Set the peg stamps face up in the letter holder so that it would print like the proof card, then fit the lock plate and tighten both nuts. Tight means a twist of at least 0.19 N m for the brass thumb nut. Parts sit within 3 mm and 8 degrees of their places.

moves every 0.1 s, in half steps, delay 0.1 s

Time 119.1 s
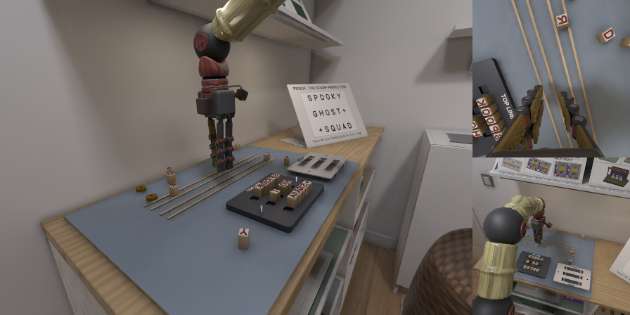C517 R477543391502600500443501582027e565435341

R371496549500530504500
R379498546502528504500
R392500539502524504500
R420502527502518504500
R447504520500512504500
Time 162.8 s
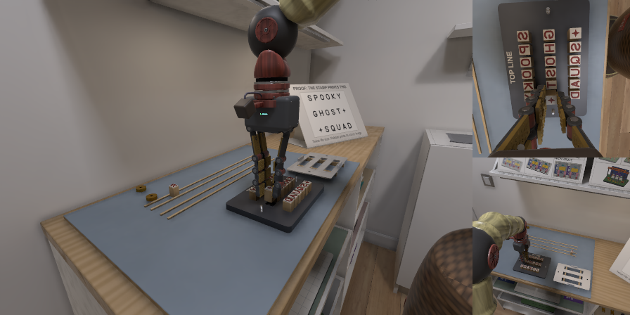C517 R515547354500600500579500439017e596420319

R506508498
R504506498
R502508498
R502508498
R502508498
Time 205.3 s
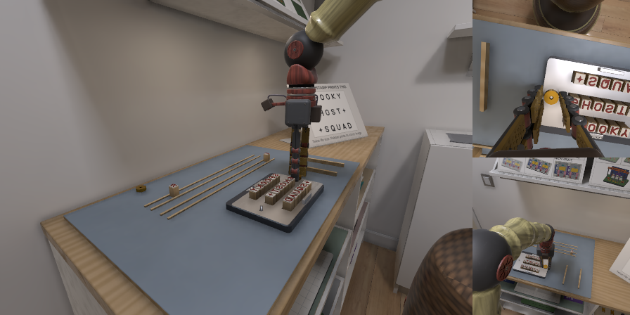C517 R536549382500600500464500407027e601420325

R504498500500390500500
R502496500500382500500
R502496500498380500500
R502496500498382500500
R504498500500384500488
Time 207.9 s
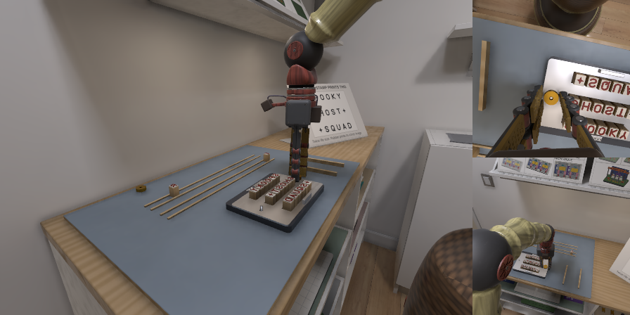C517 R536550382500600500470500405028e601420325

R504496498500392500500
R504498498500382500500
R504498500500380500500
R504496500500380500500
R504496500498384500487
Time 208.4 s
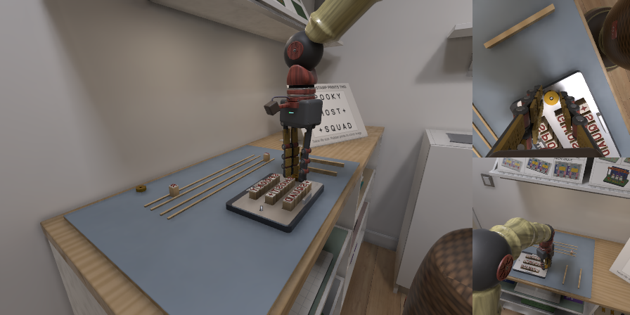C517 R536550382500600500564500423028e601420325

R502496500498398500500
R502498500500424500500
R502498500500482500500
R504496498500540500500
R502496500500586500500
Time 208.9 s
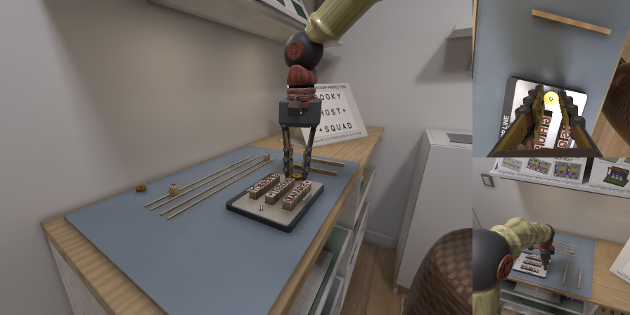C517 R536550382500600500588500453024e601420325

R502496500500608502500
R502496500502618502500
R502496500502618500500
R502496500502618500500
R502496500502616500510
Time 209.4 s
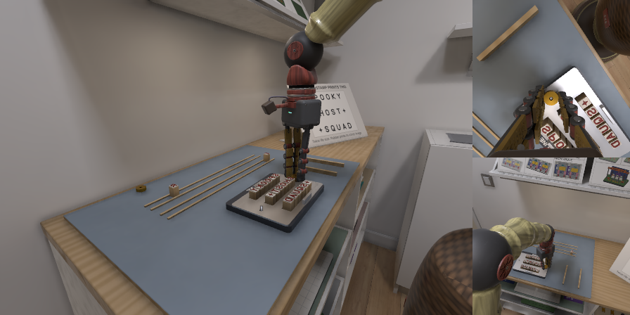C517 R536550381500600500510500400023e601420325

R502496500502604502504
R502496500502578502500
R502496500500520500500
R502496500500460500500
R502498500500414500500
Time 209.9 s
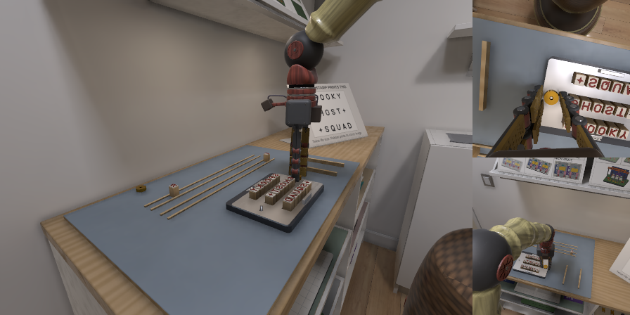C517 R536550382500600500477500403027e601420325

R504496498500390500500
R504496498500382500500
R504498498500380500500
R504498500500382500500
R504498500498384500488
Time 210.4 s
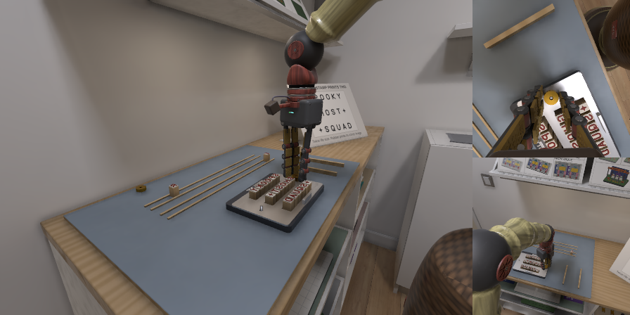C517 R536550381500600500563500423027e601420325

R502496500498398500500
R502496500500422500500
R502496500500480500500
R504498500500540500500
R502498500500586500500
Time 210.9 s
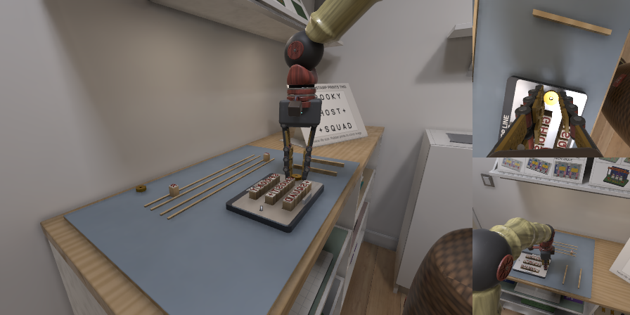C517 R536550382500600500588500453024e601420325

R502498500502608500500
R502498500502618500500
R502498500502620500500
R502498500502620502500
R502498500502616502510
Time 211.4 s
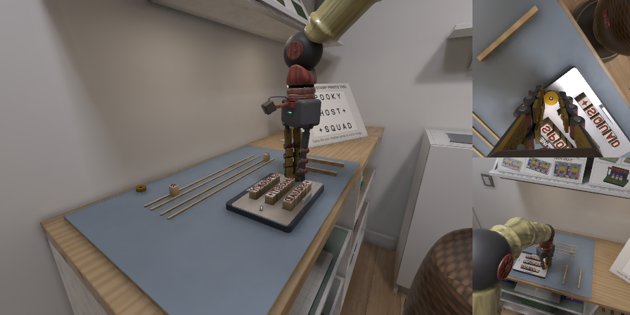C517 R536550381500600500509500400023e601420325

R502498500502602502504
R502498500500578500500
R502498500500520500500
R502496500500460500500
R504496498500414500500
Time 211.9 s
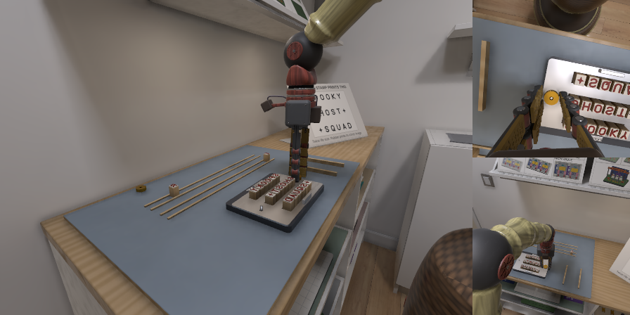C517 R536550382500600500477500403027e601420325

R504496498500392500500
R504498498500382500500
R502496500500380500500
R502496500500380500500
R502496500498384500488
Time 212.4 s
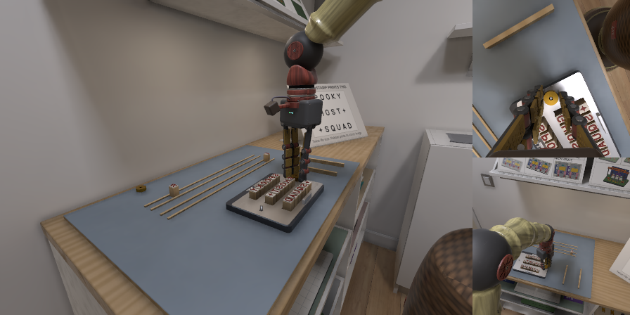C517 R536550381500600500563500423027e601420325

R504498500498398500500
R504498500500418500500
R502496500500452500500
hold
hold
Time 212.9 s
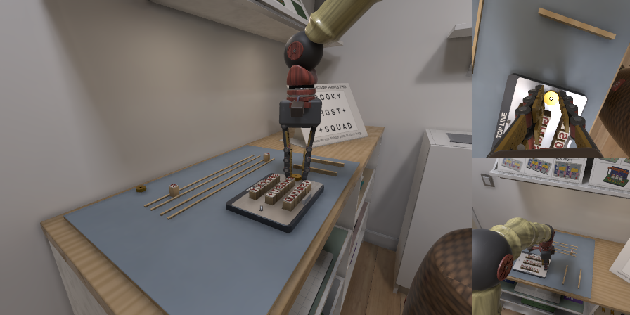C517 R536550382500600500596500471024e601420325

R502496500500500502500
hold
hold
hold
R502496500500530500500
R502496500500562500500
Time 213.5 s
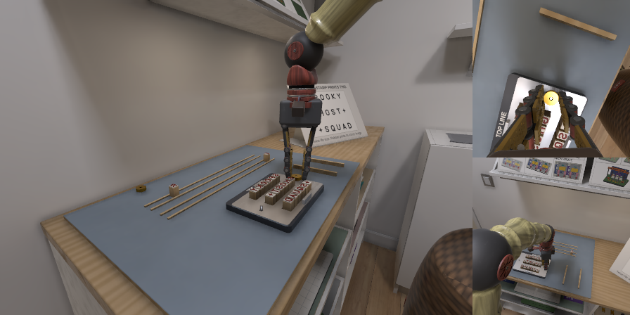C517 R536550382500600500595500470023e601420325

R502496500500592500500
R502496500502608500500
R502496500502616500500
R502496500502618500500
R502496500502618502500
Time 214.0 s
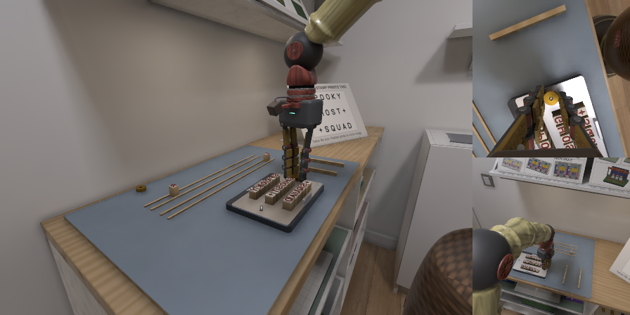C517 R536550381500600500539500408023e601420325

R502496500502616502510
R502496500502602502504
R502496500502578500500
R502496500500520500500
R504498498500460500500
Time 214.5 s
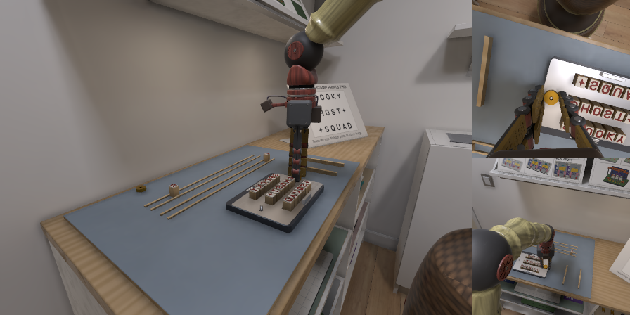C517 R536550382500600500458500409030e601420325

R504498498500414500500
R504496498500392500500
R502496500500382500500
R502498500500380500500
R504498500500380500500
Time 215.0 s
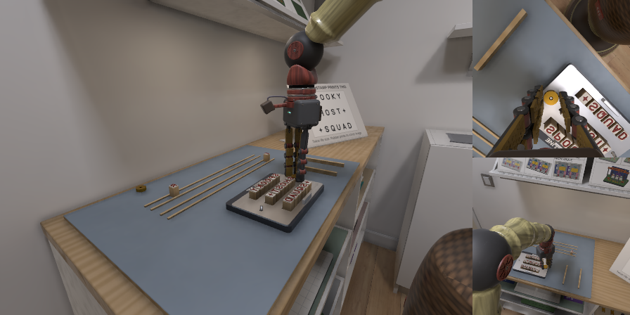C517 R536550382500600500537500407027e601420325

R504498500498384500485
R504496500498398500500
R502496500500424500500
R502496500500482500500
R502496498500540500500
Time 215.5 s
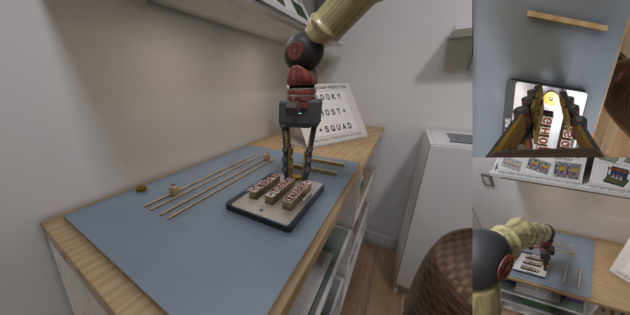C517 R536550382500600500594500465027e601420325

R502498498500586500500
R502498498502608500500
R502498500502618500500
R502498500500618502500
R502498500500618502500
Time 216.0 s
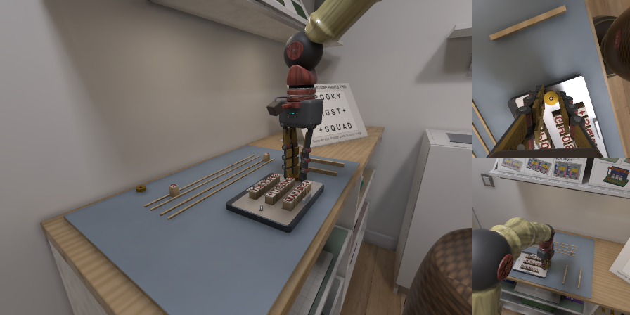C517 R536550381500600500529500404023e601420325

R502498500502616502510
R502498500502602500504
R502498500502578500500
R502496500500520500500
R502496500500460500500
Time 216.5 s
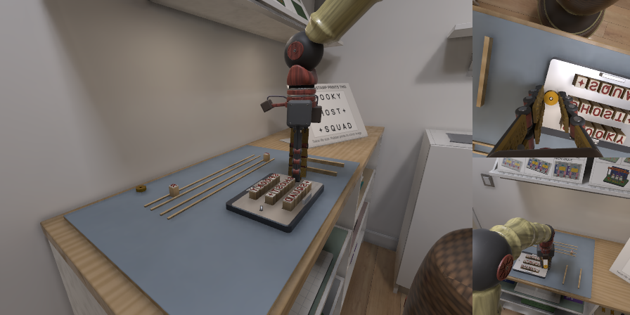C517 R536550381500600500458500409024e601420325

R502498500500414500500
R504498498500392500500
R504496498500382500500
R504496500500380500500
R502496500500380500500
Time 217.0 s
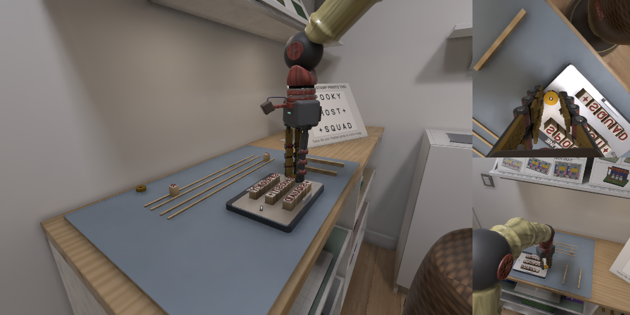C517 R536550381500600500537500407028e601420325

R502498500498384500484
R502496500498398500500
R504496500500424500500
R504496500500482500500
R504498498500540500500
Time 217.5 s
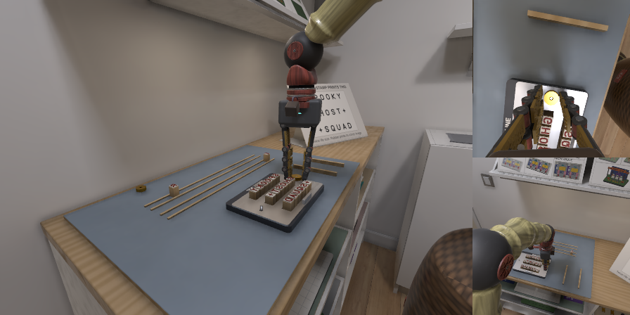C517 R536550382500600500594500465026e601420325

R502498500500586500500
R502498500500608500500
R502498500502618500500
R502498500502618500500
R502498500502618500500
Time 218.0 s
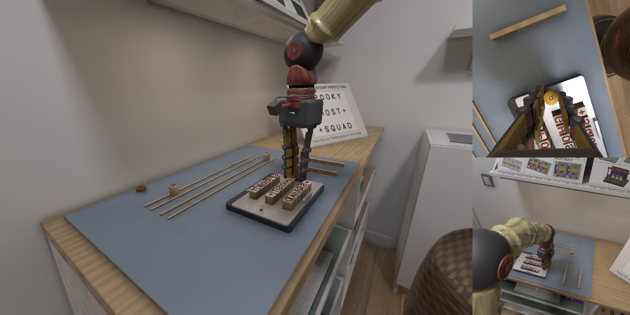C517 R536550381501600500530500404023e601420325

R502498500502616502510
R502498500502604502505
R502498500502578502500
R502496500500520500500
R504496498500460500500
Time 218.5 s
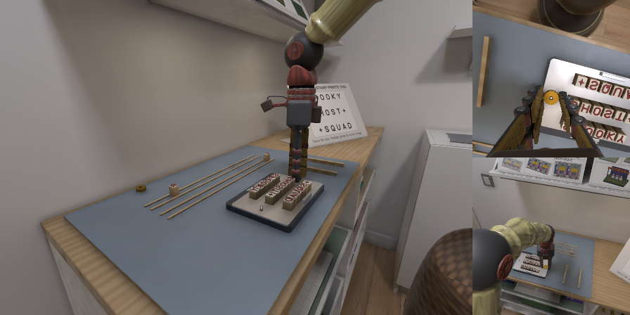C517 R536550382500600500457500409032e601420325

R504496500500414500500
R504498498500390500500
R502496500500382500500
R502496500500380500500
R502496500500382500500
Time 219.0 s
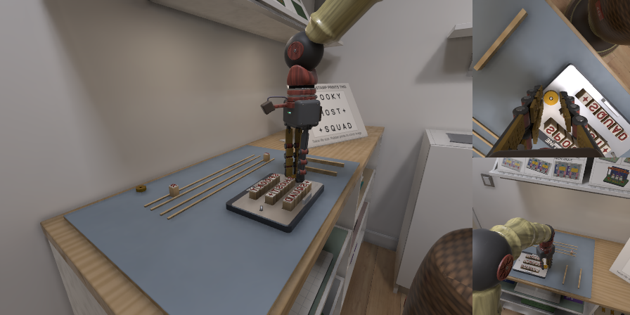C517 R536550381500600500537500407028e601420325

R504498500500384500484
R504498500498398500500
R504496500498418500500
R502496500500452500500
hold
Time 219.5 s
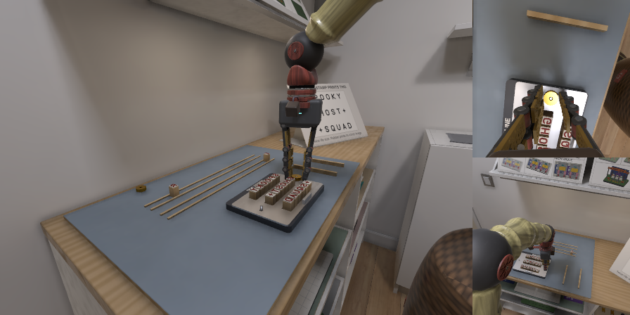C517 R537550382500600500595500470024e601420325

R502496498500496500500
hold
hold
hold
hold
R502496500500530500500
